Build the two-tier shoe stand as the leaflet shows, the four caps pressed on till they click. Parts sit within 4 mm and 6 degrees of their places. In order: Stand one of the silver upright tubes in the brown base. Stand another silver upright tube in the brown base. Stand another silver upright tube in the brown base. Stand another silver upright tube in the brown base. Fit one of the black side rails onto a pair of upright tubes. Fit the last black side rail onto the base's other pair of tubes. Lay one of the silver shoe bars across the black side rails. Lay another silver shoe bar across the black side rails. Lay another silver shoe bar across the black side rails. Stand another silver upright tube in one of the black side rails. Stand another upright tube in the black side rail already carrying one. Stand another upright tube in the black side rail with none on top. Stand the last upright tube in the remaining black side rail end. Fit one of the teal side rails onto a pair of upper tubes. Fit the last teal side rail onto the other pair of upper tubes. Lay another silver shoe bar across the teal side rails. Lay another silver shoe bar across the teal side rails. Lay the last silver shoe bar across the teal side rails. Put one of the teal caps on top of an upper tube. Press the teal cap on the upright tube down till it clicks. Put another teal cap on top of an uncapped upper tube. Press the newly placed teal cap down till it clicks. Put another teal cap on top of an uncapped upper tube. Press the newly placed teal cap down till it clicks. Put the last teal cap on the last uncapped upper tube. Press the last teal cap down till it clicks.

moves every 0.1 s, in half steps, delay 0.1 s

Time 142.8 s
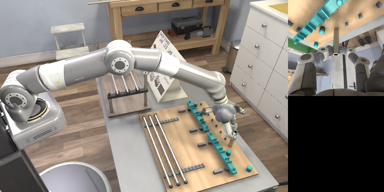C540 R596695421545587479542500591016t500479676i530624657m500519679r470624657e473599425

R500488500t500507497i500494505m500486494r500495504
R500476500t500511495i500493506m500481491r500493506
R500462500i500492506m500483493r500492506
R496452500t500512496i500492506m500483493r500492506
R476442503498506501500i500492506r500492506
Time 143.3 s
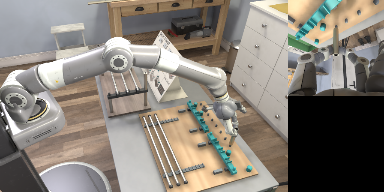C540 R596689421545587480542500591013t500480675i530616663m500517677r470616664e472596425

R450438507498510501500i500492505r500492505
R424446514500512500500i500492505r500492505e451402516
R404460516500514500500i500492505r500492505
R398472520500514500500i500492505r500492505
R396476526498514501500i500492505r500492505
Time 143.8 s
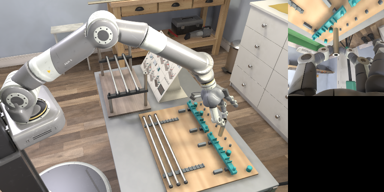C540 R578675424544586475550499586013t500481675i530605671m500517677r470605672e461574429

R395480527499514503500
R396482528499514503500
R398484532499514503500
R398484536499514503500
R399484538499514503500
